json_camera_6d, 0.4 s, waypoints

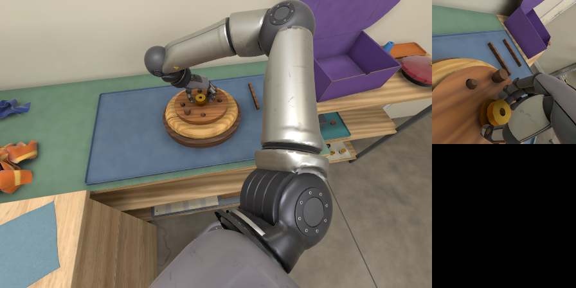R -53 -156 643, 0 48 87, 94 -30 17, 43, tips 12 12 104, 18 67 105, 3 68 105, -10 68 102. Base. Head -45 61. Camera 608, 0 -49 -87
{"arm": {"position": [-0.053, -0.156, 0.643], "rotation": [-0.350, -0.820, 0.453, 0.937, -0.305, 0.172], "gripper": 0.043, "thumb": [0.012, 0.012, 0.104], "index": [0.018, 0.067, 0.105], "middle": [0.003, 0.068, 0.105], "ring": [-0.010, 0.068, 0.102]}, "base": [0.000, 0.000, 0.000], "head": [-0.789, 1.061]}

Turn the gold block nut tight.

{"arm": {"position": [-0.054, -0.154, 0.641], "rotation": [-0.989, -0.134, 0.067, 0.150, -0.865, 0.479], "gripper": 0.043, "thumb": [0.012, 0.011, 0.104], "index": [0.018, 0.067, 0.105], "middle": [0.003, 0.068, 0.105], "ring": [-0.010, 0.067, 0.102]}, "base": [0.000, 0.000, 0.000], "head": [-0.787, 1.061]}
